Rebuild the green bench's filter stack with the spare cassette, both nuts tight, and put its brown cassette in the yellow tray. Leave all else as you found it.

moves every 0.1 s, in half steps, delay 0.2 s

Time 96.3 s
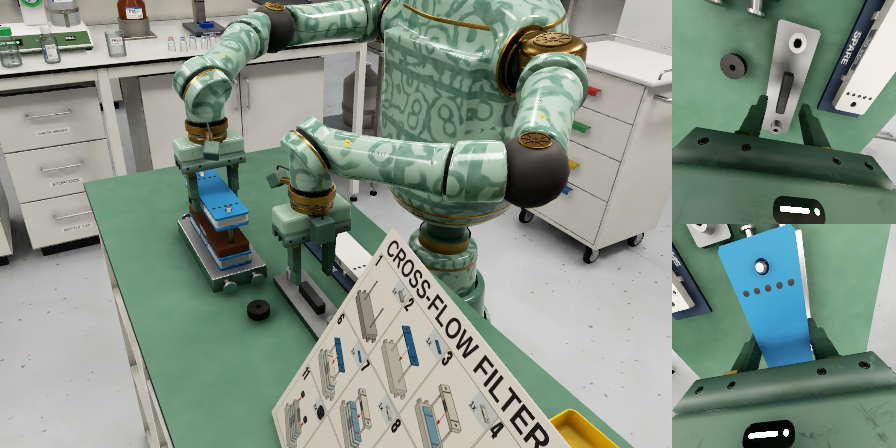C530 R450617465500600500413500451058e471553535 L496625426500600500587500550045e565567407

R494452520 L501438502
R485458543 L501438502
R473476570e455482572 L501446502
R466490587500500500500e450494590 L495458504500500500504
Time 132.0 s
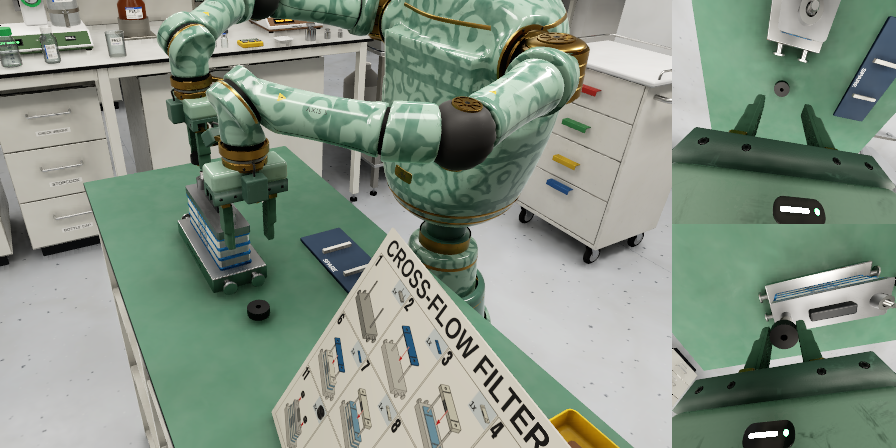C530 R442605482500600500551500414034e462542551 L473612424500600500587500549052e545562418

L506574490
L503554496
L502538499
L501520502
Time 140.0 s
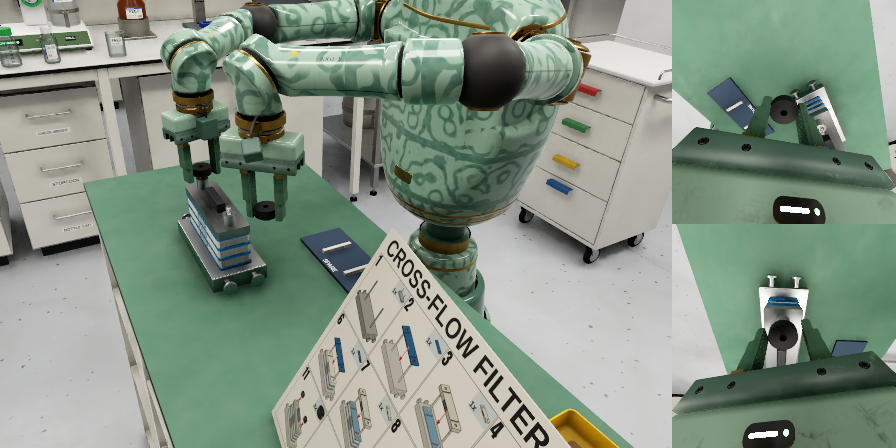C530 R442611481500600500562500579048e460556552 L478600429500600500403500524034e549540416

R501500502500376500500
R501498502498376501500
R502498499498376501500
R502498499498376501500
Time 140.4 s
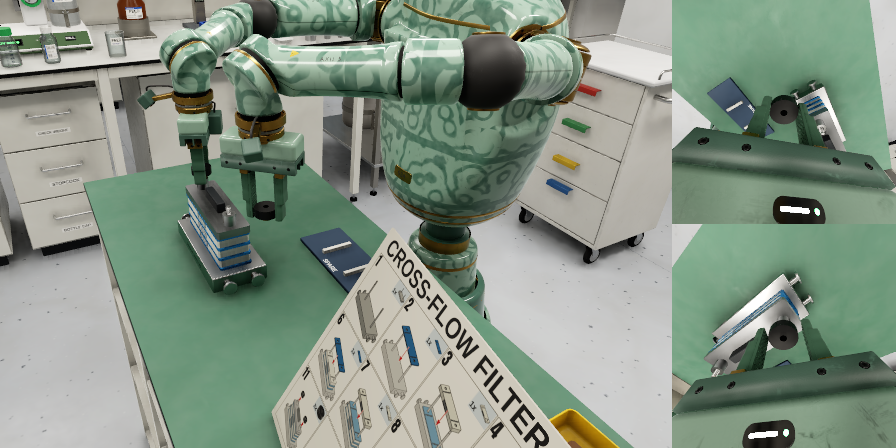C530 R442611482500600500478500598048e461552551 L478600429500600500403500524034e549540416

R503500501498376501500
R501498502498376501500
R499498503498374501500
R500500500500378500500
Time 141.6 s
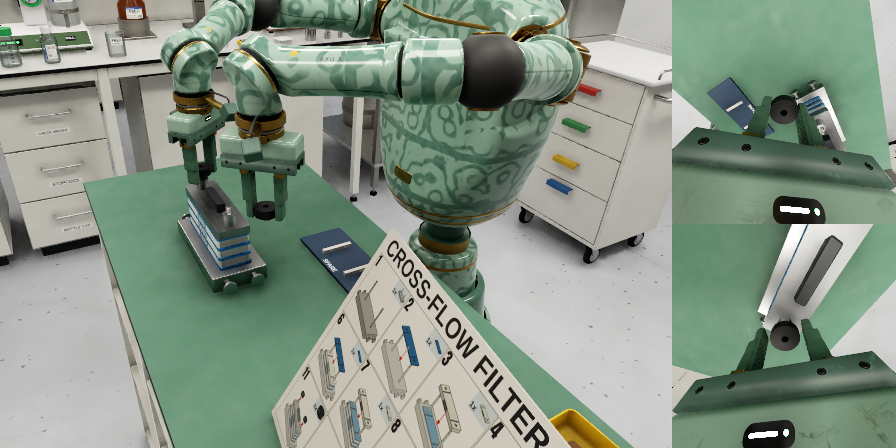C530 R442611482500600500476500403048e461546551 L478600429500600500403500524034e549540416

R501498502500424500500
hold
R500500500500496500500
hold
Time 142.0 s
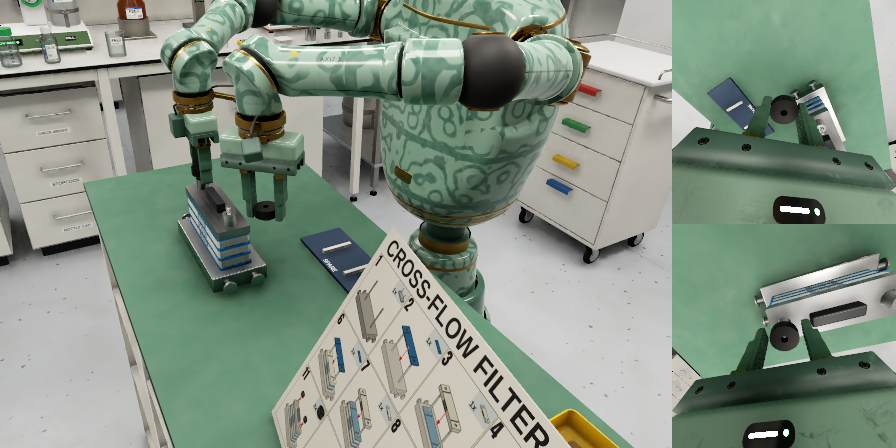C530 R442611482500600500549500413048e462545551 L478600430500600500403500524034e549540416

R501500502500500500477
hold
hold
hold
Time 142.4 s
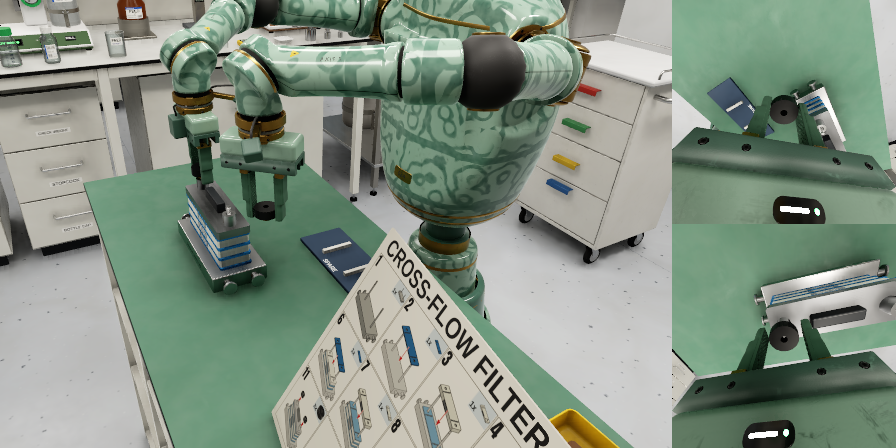C530 R442611481500600500551500414036e462545551 L478600429500600500403500524034e549540416

R501498502500508500500
R501498502500550500500
R501498502502594499500
R501498502502618499500
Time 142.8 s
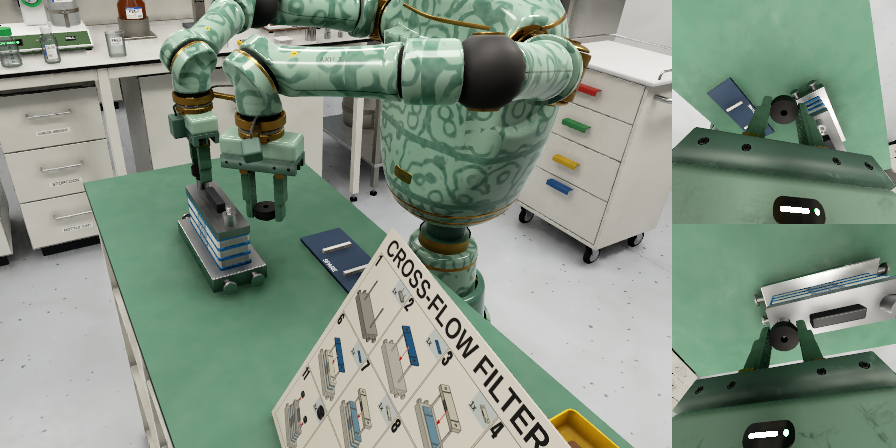C530 R442611481500600500547500412035e462545551 L478600429500600500403500524034e549540416

R501498502502624499500
R501498502502624499500
R501498502502624499500e497514499
R501498502502622499500
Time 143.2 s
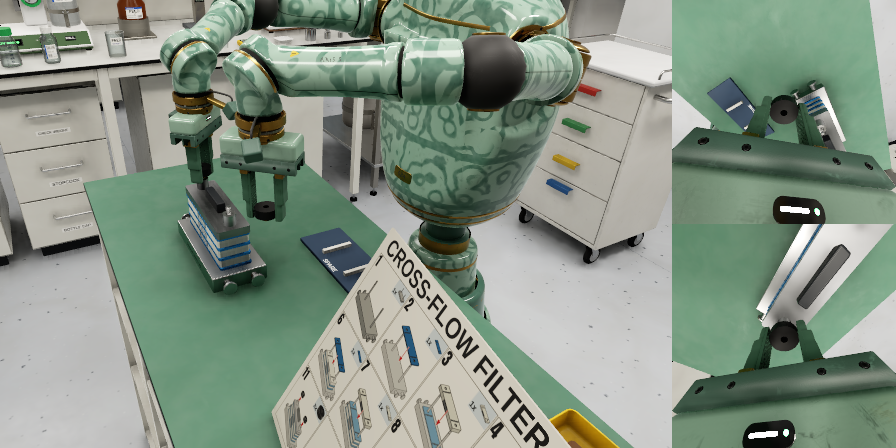C530 R442611481500600499466499406035e461546551 L478600429500600500403500524034e549540416

R502498504504624498500
R502498504504622498500
R502498504503624496500
R502498504501622497500
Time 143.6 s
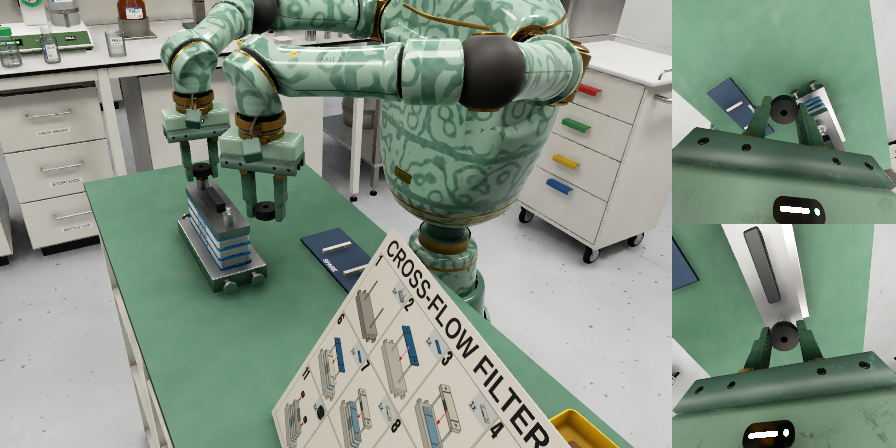C530 R441611481499600500406499467035e461548551 L478600429500600500403500524034e549540416

R502498504501622497500
R504498503501622497500
R504498503501624497500
R504498503501622497500
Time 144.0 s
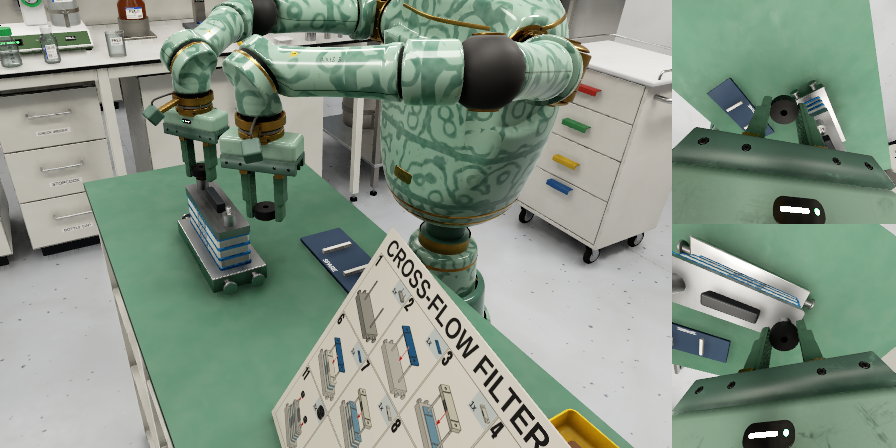C530 R441612481499600500415499552035e461550551 L478600429500600500403500524034e549540416

R504498503501624497500e499520503
R504498503501624497500
R505498502501622497500
R505498502499622498500
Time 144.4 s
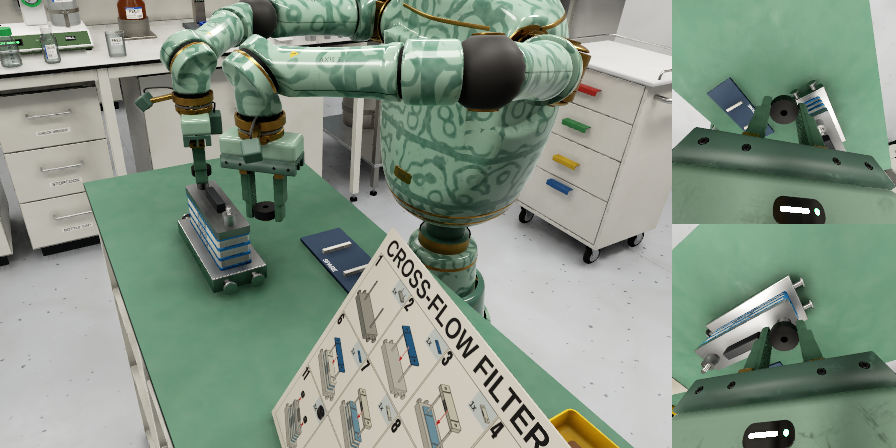C530 R441612481499600500486500599035e460553552 L478600429500600500403500524034e549540416

R504498500499622498500
R504498500499624498500
R503498501501622497500
R503498501501622497500
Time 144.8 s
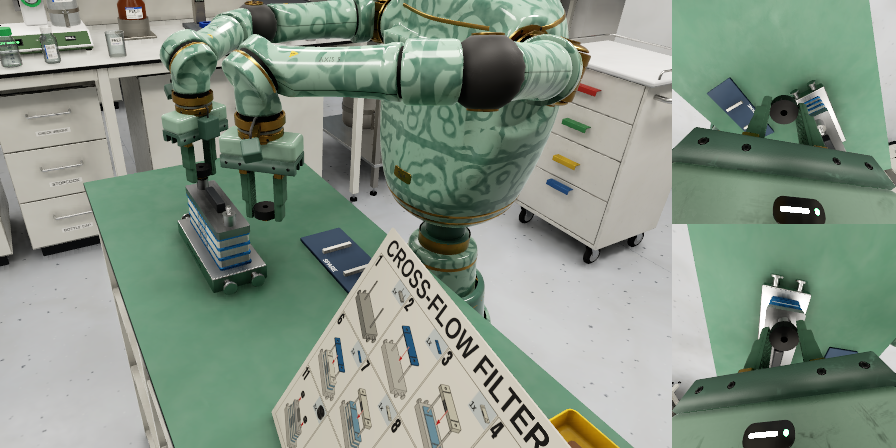C530 R441612482499600500568500574035e460556552 L478600429500600500403500524034e549540416

R503498501501624497500
R502498499501624497500
R502498499501616497500
R502498499499580498500
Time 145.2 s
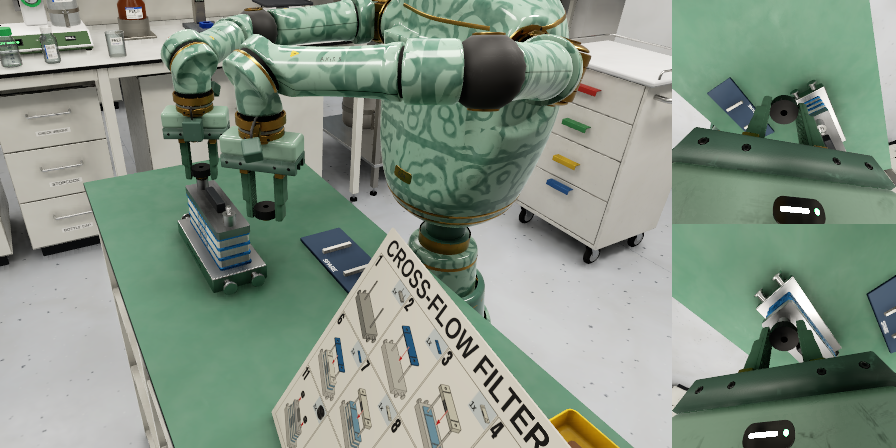C530 R442612482499600500600501494035e460559552 L478600429500600500403500524034e549540416

R500498500499542498515
R500498500499514498512
hold
hold
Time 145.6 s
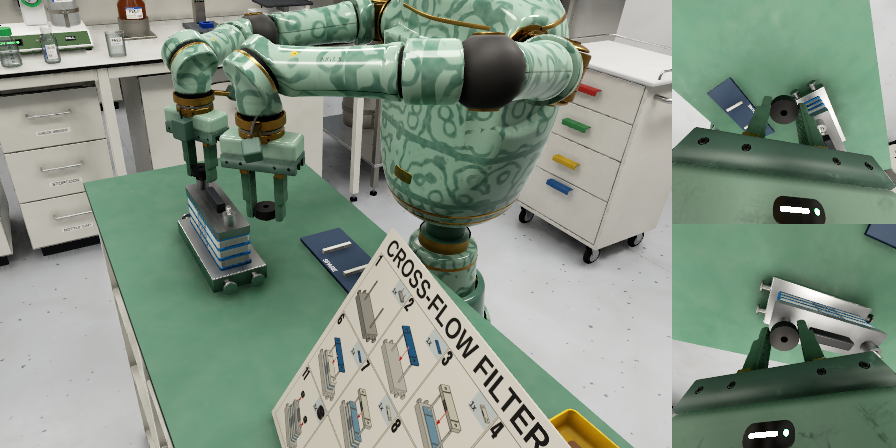C530 R442612482499600500585501448049e461561552 L478600429500600500403500524034e549540416

R503498501500490500500
R503498501500450500500
R502498499500404500500e501492497
R500500500498382501500
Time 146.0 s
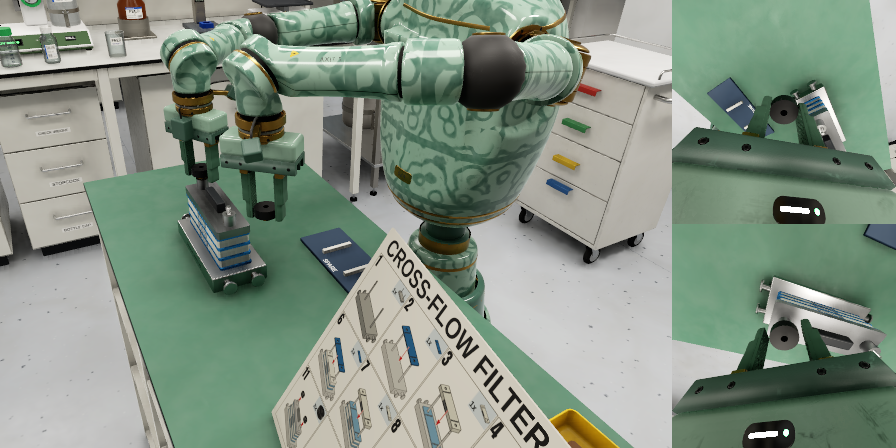C530 R442612482500600500588500452047e461561552 L478600429500600500403500524034e549540416

R501500502498376501500
R501498502498376501500
R501498502500376500500
R500498500500378500500
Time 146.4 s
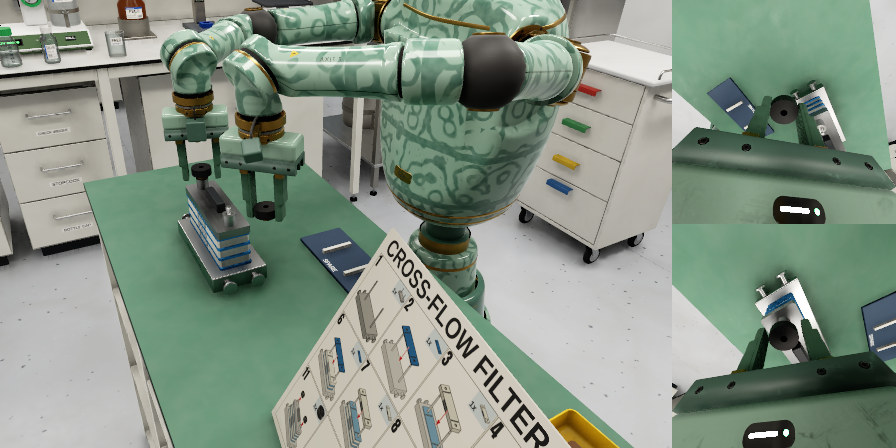C530 R442612482500600500594500534047e460559552 L478600429500600500403500524034e549540416

R502498499498374501500
R503498501498374501500
R501500502498376501500
R500498500498378501500
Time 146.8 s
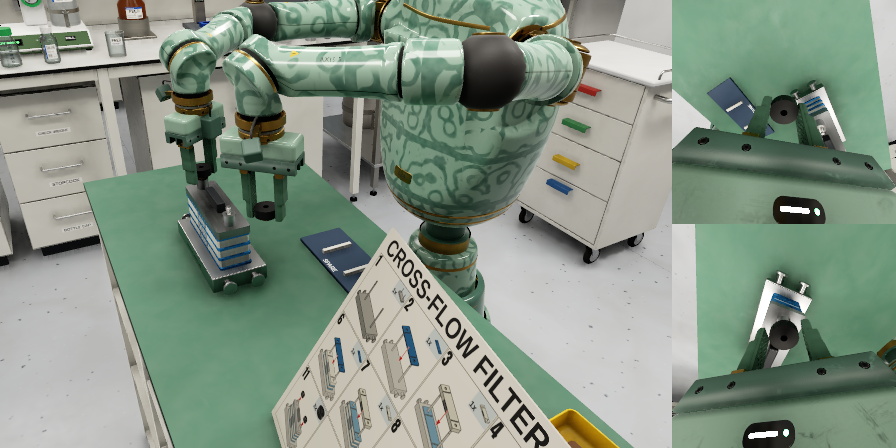C530 R442612481500600500532500595047e460555552 L478600429500600500403500524034e549540416

R502498499498378501500
R503498501498376501500
R501498502498376501500
R501500502498376501500
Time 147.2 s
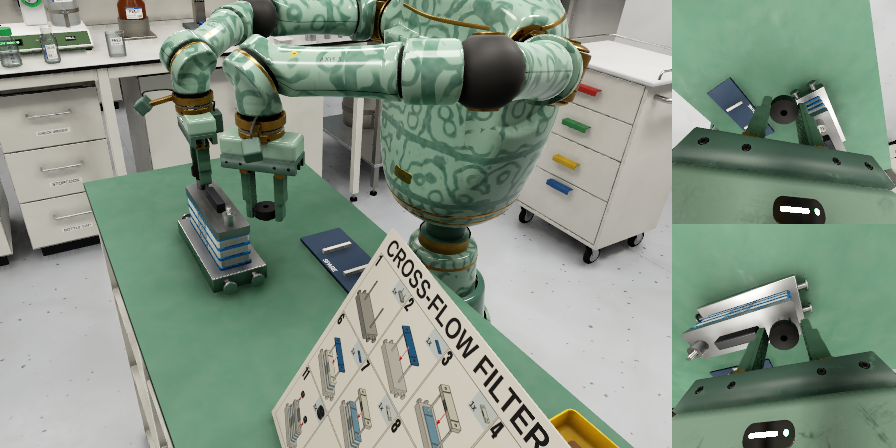C530 R442612481500600500447500585047e461552551 L478600429500600500403500524034e549540416

R500500500498378501500
R500498500498376501500
R501498502500378500500
R503498501500376500500
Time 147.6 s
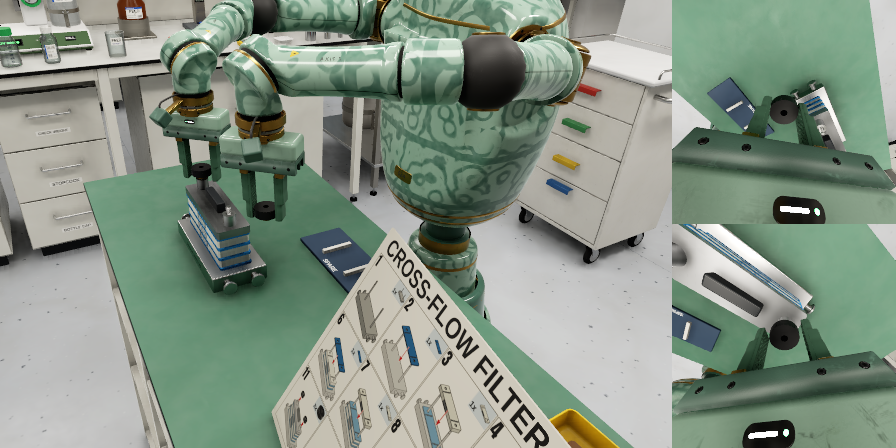C530 R442612481500600500401500513047e461549551 L478600429500600500403500524034e549540416

R501498502498376501500
R500498500498376501500
R501500502498376501500
R503500501500376500500
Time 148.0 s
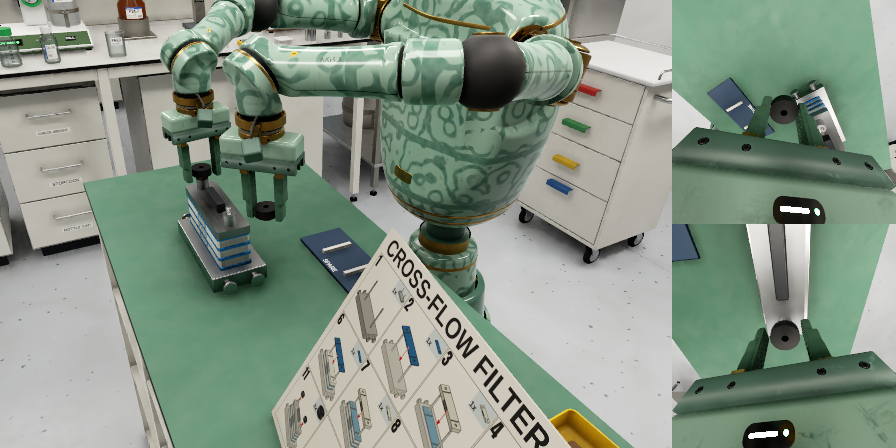C530 R442612482500600500428500431047e461547551 L478600429500600500403500524034e549540416

R501498502500376500500
R500498500498376501500
R500498500497382499500
R501500502500426500500
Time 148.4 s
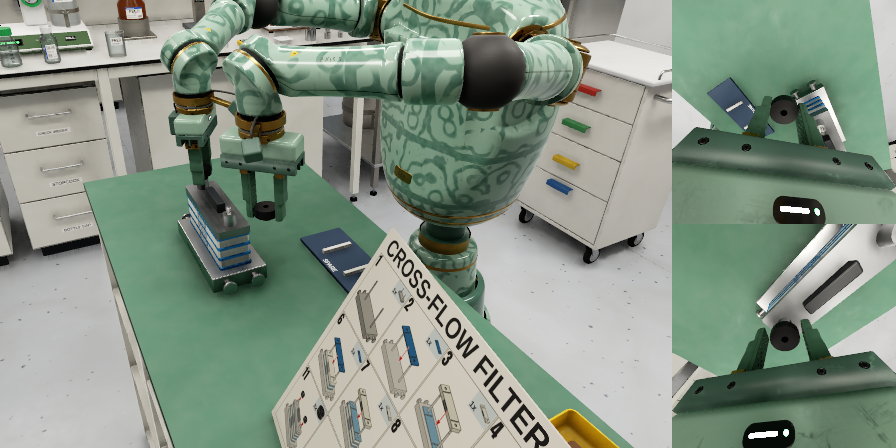C530 R442611481499600500509500400047e462545551 L478600429500600500403500524034e549540416

hold
R502498499500496500500
hold
hold
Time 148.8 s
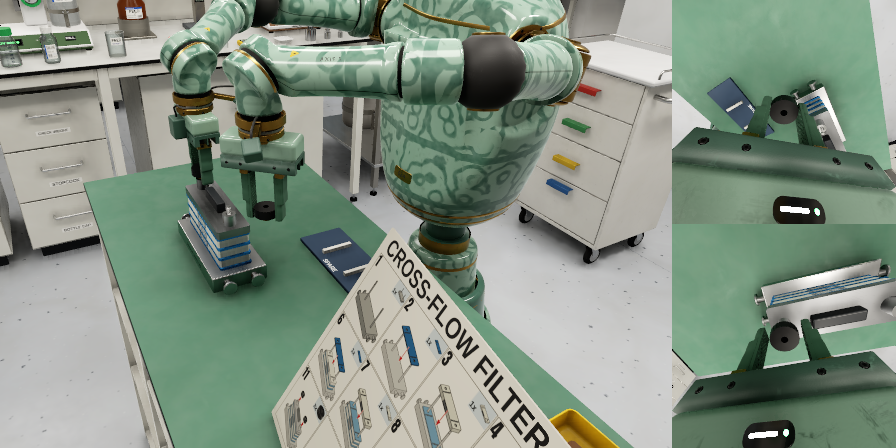C530 R442612482500600500551500414047e462545551 L478600429500600500403500524034e549540416

R501500502500500500478
hold
hold
hold
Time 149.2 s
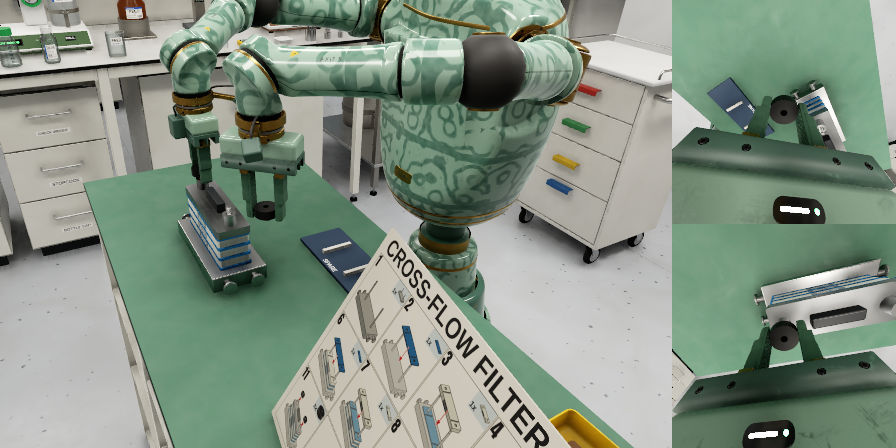C530 R442612481500600500551500414035e462545550 L478600429500600500403500524034e549540416

R503500501500508500500
R503500501500550500500e496510502
R503500501502594499500 Le501490502
R501500502502618499500
R501500502502624499500
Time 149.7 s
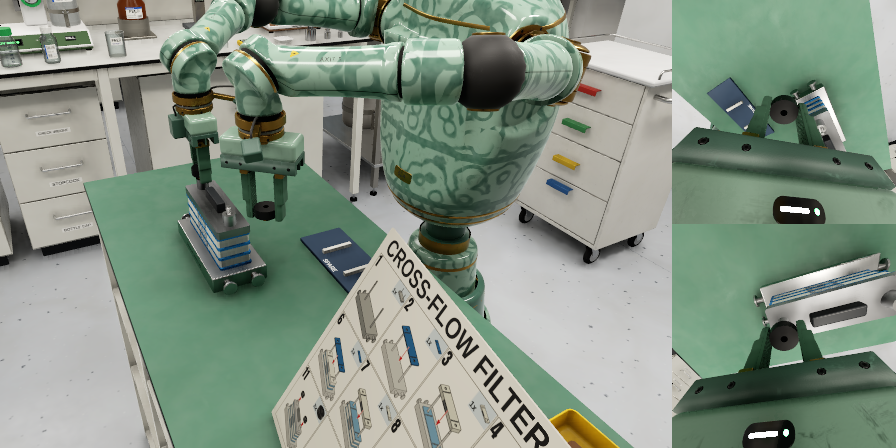C530 R442612481500600500539500408035e462545551 L478600429500600500403500524034e549540416

R501500502502624499500 L501500502
R501500502504622498500
R502500504504622498500
R502500504502622499500
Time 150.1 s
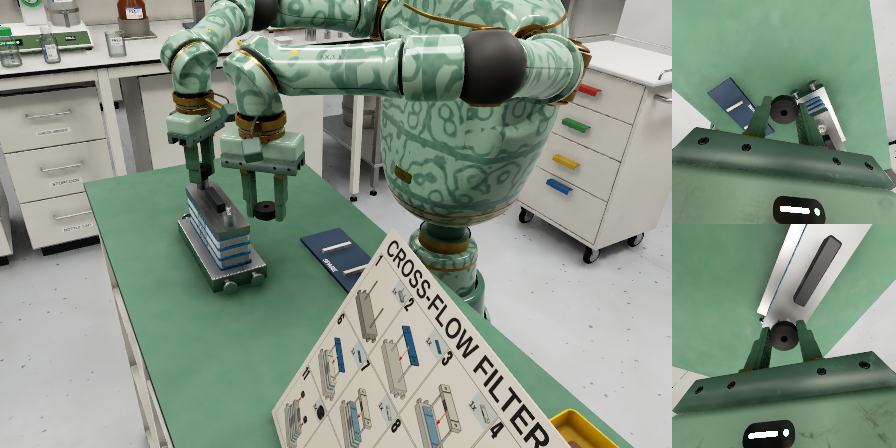C530 R442612481499600499455499411035e461547551 L478600429500600500403500524034e549539417

R502500504502622499500
R502500504501624497500e497514499
R504500503501624497500
R504500503501624497500
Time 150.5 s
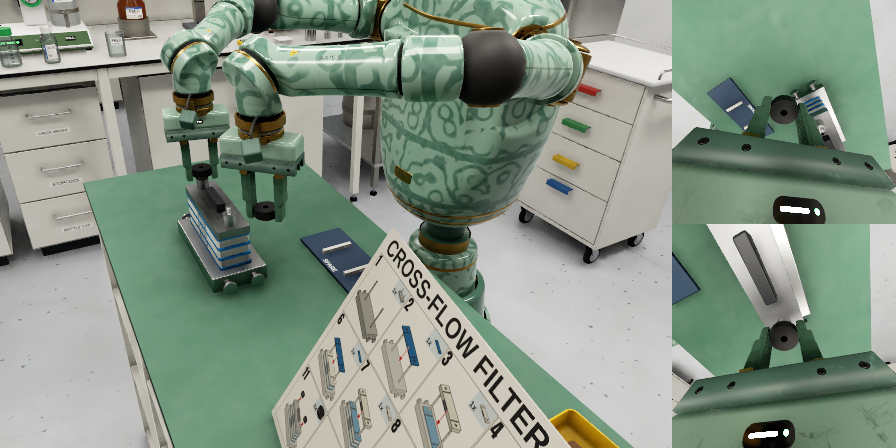C530 R441612481499600499403499477035e461548551 L478600429500600500403500524034e549539417

R504500503501624497500
R504500503501622497500
R504500503501622497500
R504500503501624497500e499520503
